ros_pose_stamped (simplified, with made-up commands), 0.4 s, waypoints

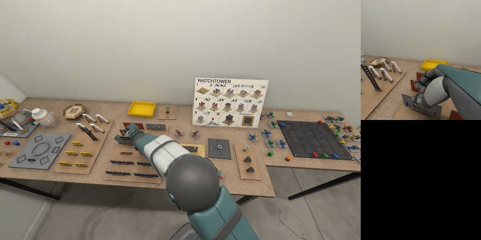R 7 750 95, -52 46 -72, 66 75 0, 14, tips 15 32 124, 24 61 125, 6 61 125. Base. Head 52 50. Camera -13 234 732, 39 51 -77, 79 -61 0
pose: {position: {x: 0.0069, y: 0.7499, z: 0.0950}, orientation: {x: -0.328, y: -0.868, z: -0.131, w: 0.349}}
gripper: {position: 0.0141}
thumb: {thumb_x: 0.0150, thumb_y: 0.0321, thumb_z: 0.1245}
index: {index_x: 0.0236, index_y: 0.0613, index_z: 0.1248}
middle: {middle_x: 0.0063, middle_y: 0.0611, middle_z: 0.1248}
base: {forward: 0.0000, left: 0.0000, turn_left: 0.000}
head: {pan: 0.914, tilt: 0.874}

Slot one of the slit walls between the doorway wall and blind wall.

pose: {position: {x: 0.0068, y: 0.7494, z: 0.0499}, orientation: {x: -0.327, y: -0.868, z: -0.130, w: 0.350}}
index: {index_x: 0.0238, index_y: 0.0621, index_z: 0.1248}
head: {pan: 0.912, tilt: 0.874}
